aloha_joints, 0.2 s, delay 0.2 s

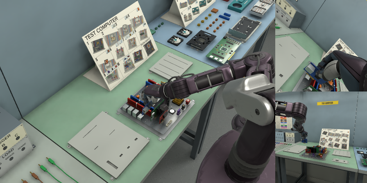R joints 69 78 -94 120 26 -45 72, 475 -298 165, 18 0 -98, 98 -1 18, 0, tips 13 33 104, 19 43 105, 5 43 105, -8 35 48, -18 34 44. Torso joints 796. Base. Camera 43 357 1043, 41 -56 -72, -80 -60 0
[1.209, 1.365, -1.643, 2.092, 0.448, -0.781, 1.260, 0.00, 0.013, 0.033, 0.104, 0.019, 0.043, 0.105, 0.005, 0.043, 0.105, -0.008, 0.035, 0.048, -0.018, 0.034, 0.044, 0.796, 0.000, 0.000, 0.000]

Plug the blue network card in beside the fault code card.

[1.043, 1.552, -1.718, 2.043, 0.166, -0.507, 1.439, 0.00, 0.014, 0.043, 0.100, 0.018, 0.038, 0.102, 0.005, 0.038, 0.103, -0.008, 0.035, 0.048, -0.018, 0.034, 0.044, 0.796, 0.000, 0.000, 0.000]
